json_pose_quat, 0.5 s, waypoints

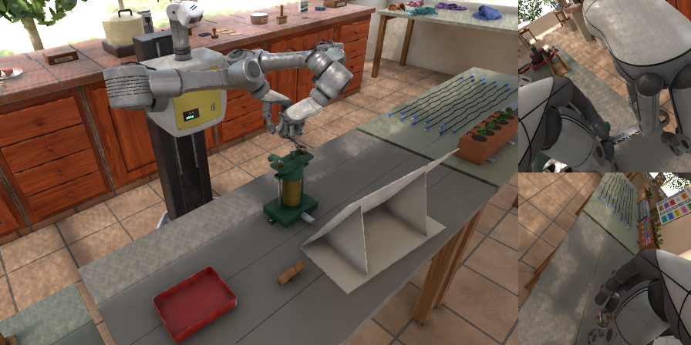R 501 80 215, 17 -4 -99, 19 98 -1, 30, tips 15 28 134, 26 74 135, 7 74 135, -11 43 72. L 574 58 215, -20 -3 -98, 24 97 -8, 0, tips 18 -40 122, 19 -62 124, 7 -49 68, -11 -46 60. Base. Camera 1269 -652 765, -63 53 -57, 65 76 -3
{"right": {"position": [0.501, 0.080, 0.215], "rotation": [0.085, 0.096, 0.992, -0.012], "gripper": 0.030, "thumb": [0.015, 0.028, 0.134], "index": [0.026, 0.074, 0.135], "middle": [0.007, 0.074, 0.135], "ring": [-0.011, 0.043, 0.072]}, "left": {"position": [0.574, 0.058, 0.215], "rotation": [0.099, -0.126, -0.987, 0.025], "gripper": 0.000, "thumb": [0.018, -0.040, 0.122], "index": [0.019, -0.062, 0.124], "middle": [0.007, -0.049, 0.068], "ring": [-0.011, -0.046, 0.060]}, "base": [0.000, 0.000, 0.000]}

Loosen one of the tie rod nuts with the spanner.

{"right": {"position": [0.502, 0.080, 0.202], "rotation": [0.086, 0.096, 0.992, -0.010], "thumb": [0.015, 0.027, 0.134]}, "left": {"position": [0.575, 0.058, 0.215], "rotation": [0.099, -0.126, -0.987, 0.026], "thumb": [0.019, -0.045, 0.120], "index": [0.020, -0.057, 0.121]}}
